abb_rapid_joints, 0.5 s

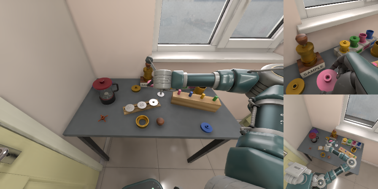R joints 108 57 -110 122 -137 80 -33, 585 -197 157, 55 30 -78, 49 -87 0, 35, tips 16 11 125, 15 79 125, 6 43 70, -10 40 62, -21 39 56. Torso joints 613. Base. Head -13 44. Camera 133 -22 518, 70 -16 -70, -22 -97 0
MoveAbsJ [107.5,57.1,-109.5,122.2,-137.2,80.0,-33.3], vmax, fine, tool0;
g_MoveTo 35.3;
Set_thumb [15.5,10.8,124.7];
Set_index [14.9,78.8,125.2];
Set_middle [6.4,43.5,70.3];
Set_ring [-9.7,40.5,62.4];
Set_little [-21.4,39.3,56.5];
Set_torso [613.2];
Set_base [0.0,0.0,0.0];
Set_head [-12.9,44.0];

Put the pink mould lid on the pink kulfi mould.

MoveAbsJ [107.7,69.3,-108.4,112.5,-136.0,70.1,-47.4], vmax, fine, tool0;
g_MoveTo 20.0;
Set_thumb [15.5,14.2,124.8];
Set_index [14.6,75.8,125.5];
Set_middle [6.4,43.5,68.6];
Set_ring [-9.7,40.6,62.3];
Set_little [-21.4,40.3,55.5];
